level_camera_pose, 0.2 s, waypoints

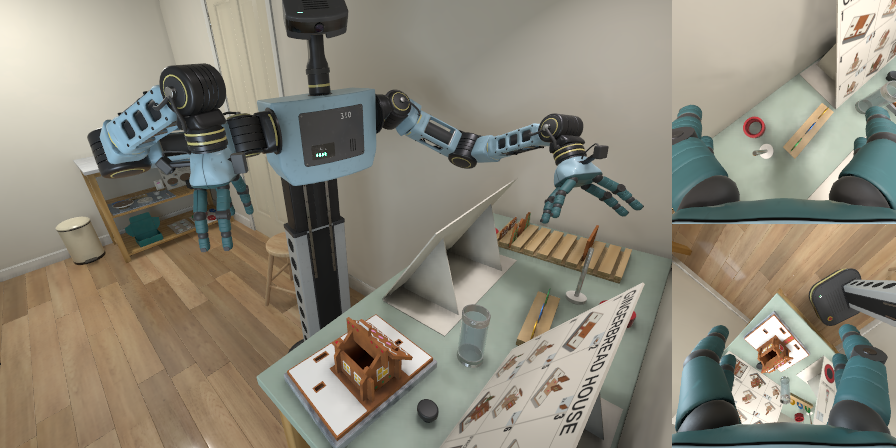R -209 243 508, 0 100 0, 3 0 100, 112, tips 19 -66 131, 19 66 131, -19 66 131, -19 -66 131. L 522 345 626, 3 70 -71, -100 1 -4, 112, tips 19 86 119, 19 -87 119, -19 -86 119, -19 86 119. Base. Camera 606, -4 45 89, 100 8 0
R448561377500600500503500600112t500500500i500500500m500500500r500500500 L631586407503570429400501496112t500500500i500500500m500500500r500500500 B500500500

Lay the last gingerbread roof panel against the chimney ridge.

L642589419505569427400500494111t500500499
